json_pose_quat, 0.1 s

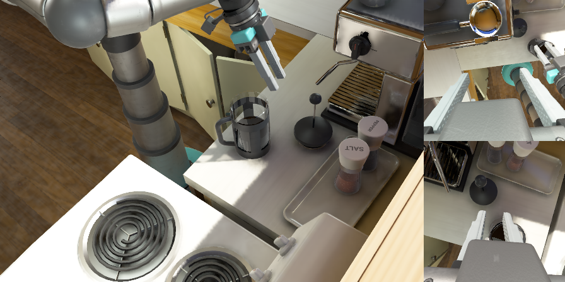R 448 62 197, 40 9 -91, 25 -97 1, 27. L 460 232 431, 0 0 -100, 0 -100 0, 80. Camera 848 -451 815, -50 39 -77, 73 67 -13
{"right": {"position": [0.448, 0.062, 0.197], "rotation": [0.021, -0.970, -0.126, -0.208], "gripper": 0.027}, "left": {"position": [0.460, 0.232, 0.431], "rotation": [0.000, -1.000, 0.000, 0.000], "gripper": 0.080}}

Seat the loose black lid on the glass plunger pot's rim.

{"right": {"position": [0.480, 0.088, 0.191], "rotation": [0.034, -0.961, -0.203, -0.184]}}
